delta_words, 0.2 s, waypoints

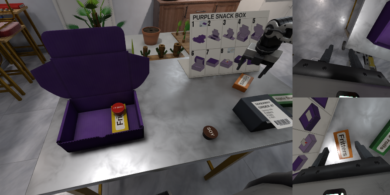R 488 361 513, 17 97 18, 73 0 -69, 83. L -386 277 94, 0 100 0, 96 0 29, 50. Base. Camera 439, 0 73 69, 100 0 0

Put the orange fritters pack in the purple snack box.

R right 2 down 40 near 5 cw 1 close 3 L right 0 B500500500
